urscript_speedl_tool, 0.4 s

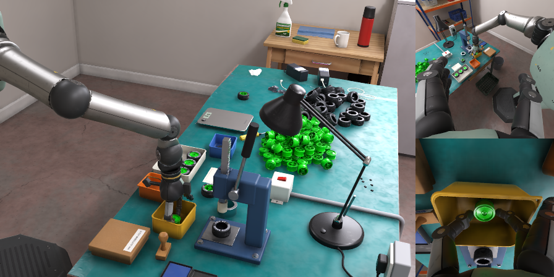R -66 956 1231, 8 100 -2, 26 0 97, 40, tips 0 -29 145, 23 101 130, 0 28 147, -23 101 130. L -439 372 1771, 36 49 -79, -92 7 -38, 126, tips 0 76 145, 23 -74 147, 0 -74 147, -23 -74 147. Camera 987, 2 48 88, 100 -4 0

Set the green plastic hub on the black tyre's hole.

speedl(in_tool([-0.001, 0.000, 0.001, 0.00, 0.00, 0.00]), a=5) # right
rq_move(220) # right
set_thumb([0.000, 0.009, -0.002]) # right
set_index([0.000, 0.000, 0.000]) # right
set_middle([0.000, -0.016, 0.000]) # right
set_ring([0.000, 0.000, 0.000]) # right
speedl(in_tool([0.000, -0.001, 0.001, 0.00, 0.00, 0.00]), a=5) # left
rq_move(0) # left
set_thumb([0.000, 0.000, 0.000]) # left
set_index([0.000, 0.000, 0.000]) # left
set_middle([0.000, 0.000, 0.000]) # left
set_ring([0.000, 0.000, 0.000]) # left
